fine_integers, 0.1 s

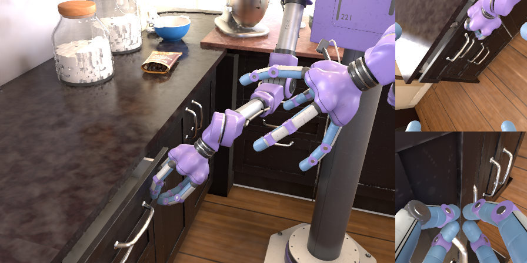R 735 -334 794, 50 -46 -73, 43 87 -25, 13, tips 0 -16 178, 17 0 178, 0 17 179, -17 0 179. L 731 -5 1137, 17 -73 -67, -98 -16 -7, 195, tips 0 110 179, 110 0 179, 0 -110 179, -110 0 179. Camera 1448 279 1555, -71 -48 -51, -56 83 0
73526,-33401,79441,4407,24170,-5119,1281,0,-1566,17845,1680,-5,17849,-16,1675,17852,-1691,-21,17899,73055,-467,113728,18755,-16534,9068,19540,0,10979,17881,10987,-1,17877,0,-10987,17877,-10986,2,17877

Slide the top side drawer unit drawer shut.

74088,-35477,79277,3783,23179,-6216,1556,0,-1780,18003,1712,5,17866,-15,1730,17892,-1726,-8,17896,73075,-501,113709,18755,-16536,9066,19540,0,10979,17881,10987,-1,17877,0,-10987,17877,-10987,3,17877
